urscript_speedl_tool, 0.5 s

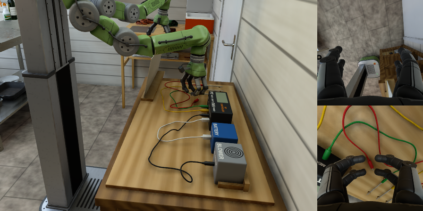R 167 477 1101, -3 100 -2, -55 0 84, 19, tips 18 -17 131, 18 18 131, -18 17 131, -18 -17 131. L 13 367 1738, -12 98 15, 91 17 -38, 126, tips 18 74 147, 18 -74 147, -18 -74 147, -18 74 147. Base. Camera 535, 1 44 90, 100 -3 0

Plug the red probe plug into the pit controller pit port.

speedl(in_tool([-0.005, -0.015, 0.048, 0.02, -0.01, -0.69]), a=5) # right
rq_move(217) # right
set_thumb([0.000, 0.000, 0.000]) # right
set_index([0.000, 0.000, 0.000]) # right
set_middle([0.000, 0.000, 0.000]) # right
set_ring([0.000, 0.000, 0.000]) # right
speedl(in_tool([0.000, 0.000, 0.000, 0.00, 0.00, 0.00]), a=5) # left
rq_move(0) # left
set_thumb([0.000, 0.000, 0.000]) # left
set_index([0.000, 0.000, 0.000]) # left
set_middle([0.000, 0.000, 0.000]) # left
set_ring([0.000, 0.000, 0.000]) # left
set_base([0.000, 0.000, 0.000])
